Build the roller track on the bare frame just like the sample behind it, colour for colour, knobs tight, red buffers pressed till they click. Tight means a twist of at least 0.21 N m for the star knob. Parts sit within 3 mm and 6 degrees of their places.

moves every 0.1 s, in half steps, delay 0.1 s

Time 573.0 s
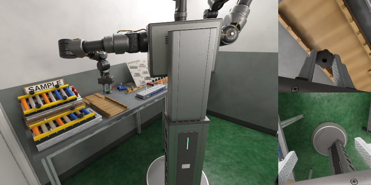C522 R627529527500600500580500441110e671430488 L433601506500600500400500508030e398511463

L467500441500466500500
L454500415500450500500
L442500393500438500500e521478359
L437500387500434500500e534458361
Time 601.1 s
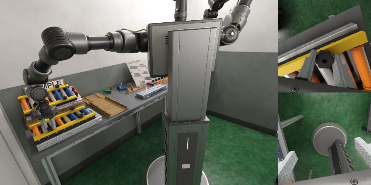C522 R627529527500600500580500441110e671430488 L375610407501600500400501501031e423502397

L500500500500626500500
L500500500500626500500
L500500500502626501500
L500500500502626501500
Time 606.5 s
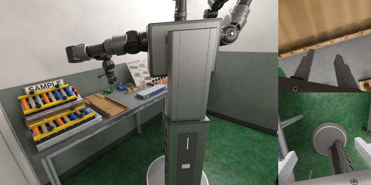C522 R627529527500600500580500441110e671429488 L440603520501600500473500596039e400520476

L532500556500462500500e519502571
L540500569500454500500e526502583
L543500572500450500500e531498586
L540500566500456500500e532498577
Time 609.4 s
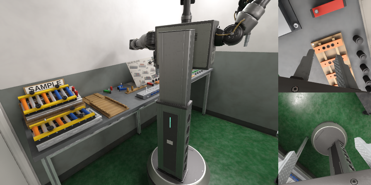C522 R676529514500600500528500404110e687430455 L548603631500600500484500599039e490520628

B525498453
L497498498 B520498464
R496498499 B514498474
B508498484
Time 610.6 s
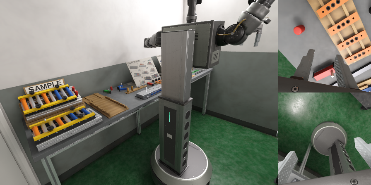C522 R686529505500600500511500401110e687429446 L581603643500600500502500600039e523520650

L498502521501490498500e496494499 B500500500
L498506545505476496500e488482499
L498510581507458493500e484474499
L500514607508444488500e481484497
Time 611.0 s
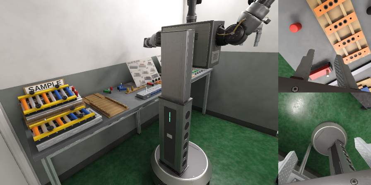C522 R686529505500600500511500401110e687429446 L580603647501600501494499600039e523519650

L499516625508434484500
L496518630508432484500
L492518633508434484500
L486522628507442483500
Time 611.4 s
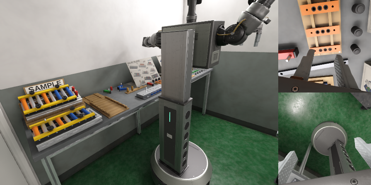C522 R686529505500600500511500401110e687430446 L580607670508599508454497588039e520517649

L472526619505454486500
L457530606504470491500
L445532588503484495500
L441534573
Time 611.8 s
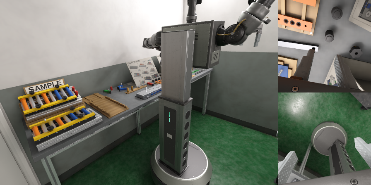C522 R686529505500600500511500401110e687430446 L575612694513598514427500569039e521521649

L446530558
L459524547
L471518531
L485514519
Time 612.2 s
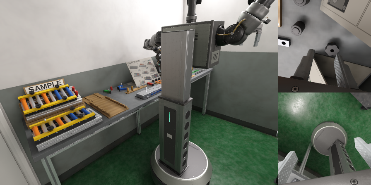C522 R686529505500600500511500401110e687429446 L564618707514598515426500567039e524524650

L494508508
L498502503
hold
hold
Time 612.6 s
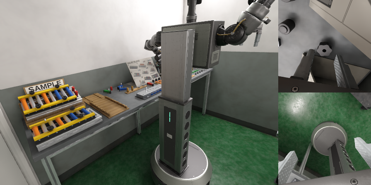C522 R686529505500600500511500401110e687429446 L562620709514598515426500567039e526525650

L502512501500498500500
L503526502
L507538504
L507540504
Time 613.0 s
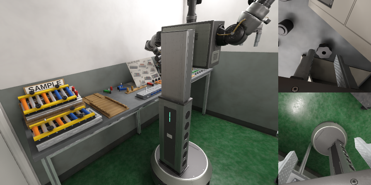C522 R686529505500600500511500401110e687429446 L562623710514598516425500566039e527527650

L507534504
L503524502
L502512501
L500504500
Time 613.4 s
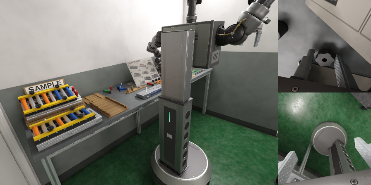C522 R686529505500600500511500401110e687429446 L564629711514598515425500566039e532531650

hold
L500498500500500500461
hold
hold
L500500500
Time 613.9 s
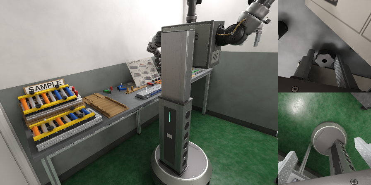C522 R686529505500600500511500401110e687429446 L564629711514598515425500566037e532532650

hold
hold
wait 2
L498480496
L499460487
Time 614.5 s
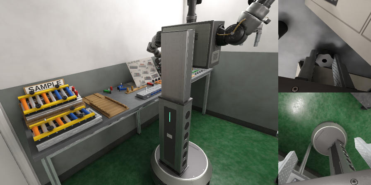C522 R686529505500600500511500401110e687429446 L564629711514598515425500566030e532532650

L517438468
L537430445e451454498
L556432424e456456494
L560440408e466466496
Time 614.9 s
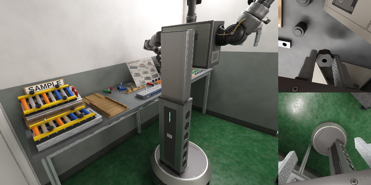C522 R686529505500600500511500401110e687429446 L568617703514598516425499566030e524525649

L543448394
L512454387
L472462384
L447468386
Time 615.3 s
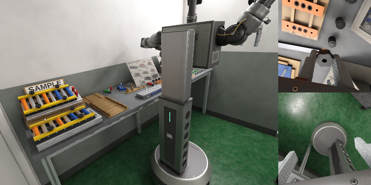C522 R687529505500600500511500401110e687430446 L574607682513598516425499566030e515519647

L436472388
L435476393
L441478402
L448482414
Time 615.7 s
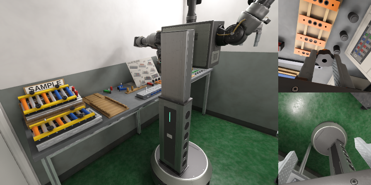C522 R686529505500600500511500401110e687430446 L562601660514598516425499566030e498515640

L457486428
L464488442
L475490459
L485494473
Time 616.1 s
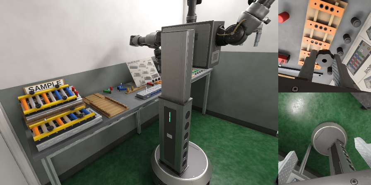C522 R686529505500600500511500401110e687430446 L554598647514598516425500566030e488511633

L492498487
hold
hold
hold
B499500502
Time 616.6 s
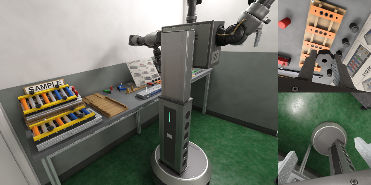C522 R686529505500600500511500401110e687430446 L552597644514598516425500566030e485510631

B496500509
B490500519
B485500530
R494498498 L495498497 B480499539
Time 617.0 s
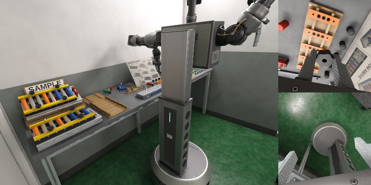C522 R686529507500600500513500401110e687430447 L548598643513598516424500564030e481511627

B476499547
L497500498 B471499555
B467498561
R501500498 B464498571
